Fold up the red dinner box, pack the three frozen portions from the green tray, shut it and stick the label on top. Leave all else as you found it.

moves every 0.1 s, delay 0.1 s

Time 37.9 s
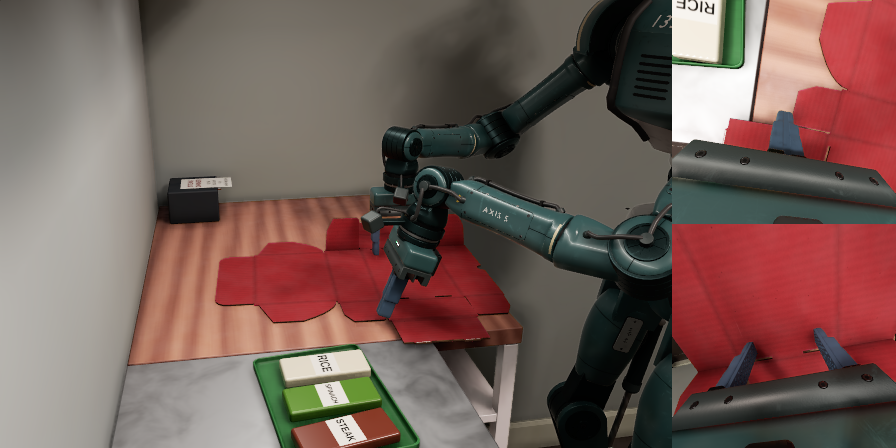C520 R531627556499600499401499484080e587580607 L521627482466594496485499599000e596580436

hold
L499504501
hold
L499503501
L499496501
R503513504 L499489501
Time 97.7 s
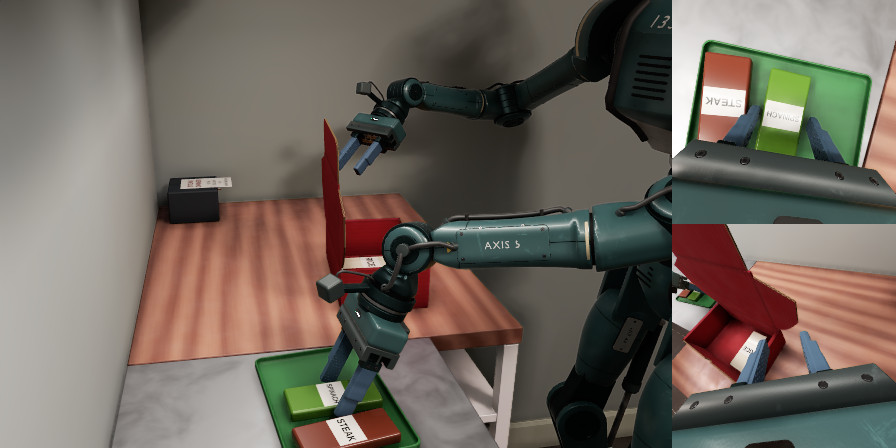C520 R505587568443558441428500569044e602568637 L503628430459591489474500597066e595561417

hold
L500500500500500500497
hold
L500500500500500500497
hold
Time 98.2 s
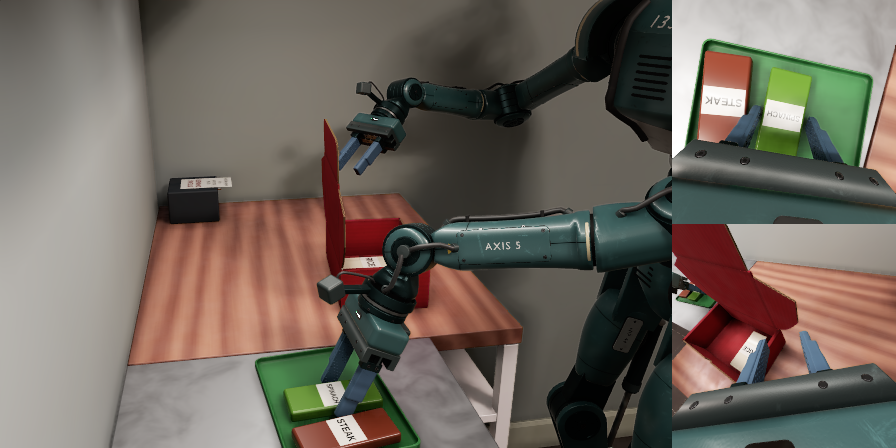C520 R505587568443558441428500569044e602568637 L503628430459591489474500597063e596561417

L500499500500500500497
hold
L499500500500500500497
hold
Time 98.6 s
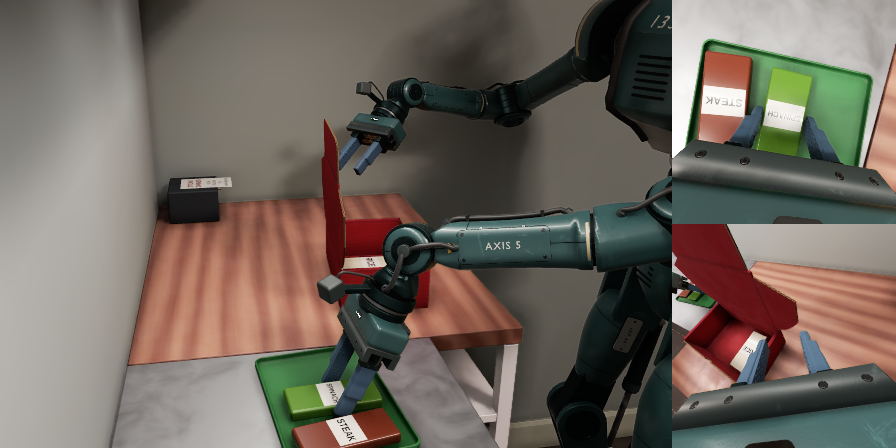C520 R505587568443558441428500569044e602568637 L503628430459591489474500597057e596561417

L500500500500500500497
hold
L500500500500500500497
L500500500500500500497
L500500500500500500497
L500500500500500500497
L500500500500500500497
hold
L500500500500500500497
L502492501
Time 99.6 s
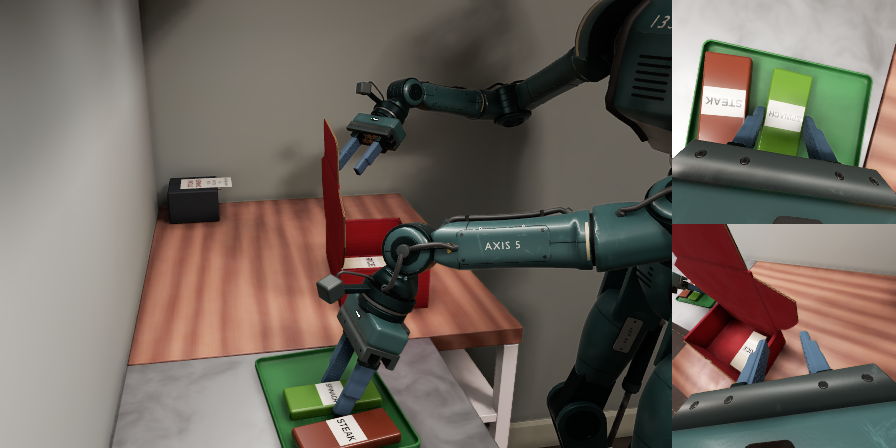C520 R505587568443558441428500569044e602568637 L503628430459591489474500597053e595561417

L505477504e503488490
L511468513
R501500500 L521471527500501500500
L528480538500502499500
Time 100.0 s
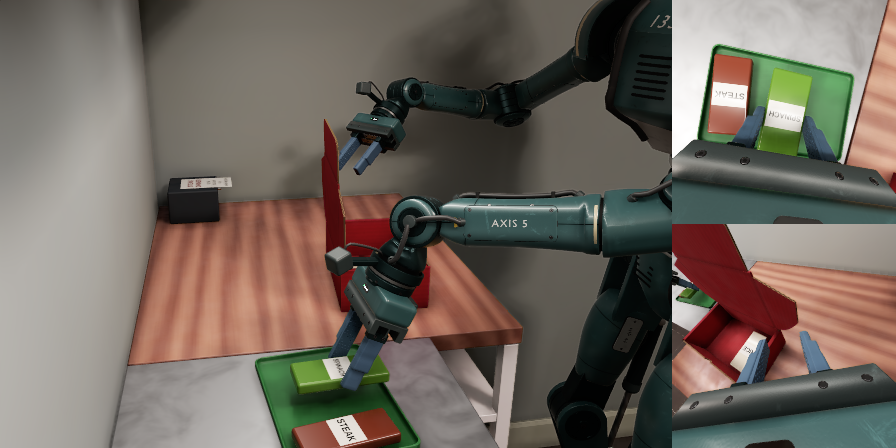C520 R505587568443558441428500569044e602568637 L506619434459591489474500597053e597557413

L530483541500502500500
L530484542501502500500
L530484542
L527484544500502500500
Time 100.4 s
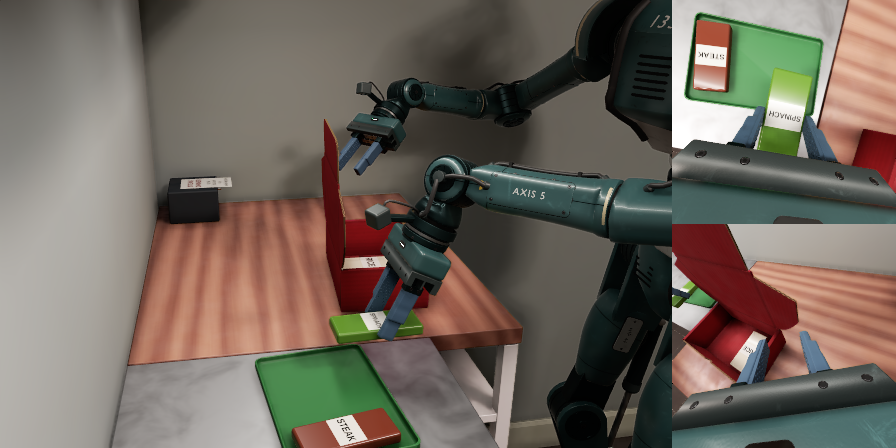C520 R505587568443558441428500569044e602568637 L518611451459591490477500597053e600557410

L524486547e489502510
L518488549500502499500
L511491552500503499500
L503494554
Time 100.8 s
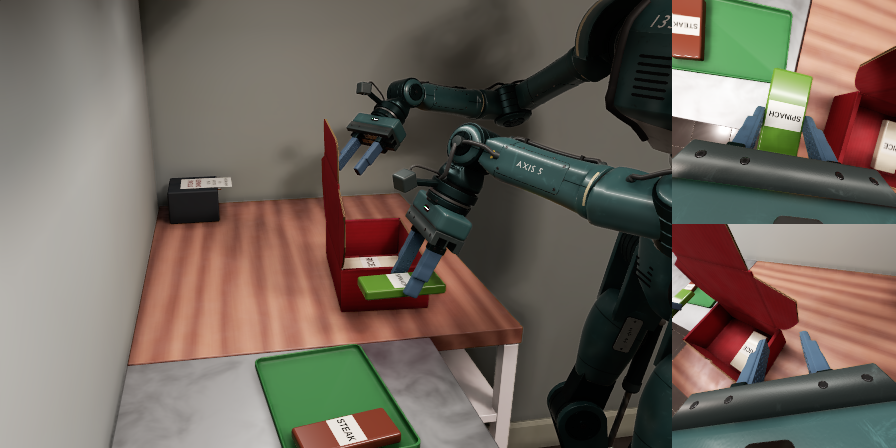C520 R505587568443558441428500569044e602568637 L527606471459591491479500598053e596558414

L496497554500502500500
L491498553501502500500e473504540
L489499552501503500500
L489499553
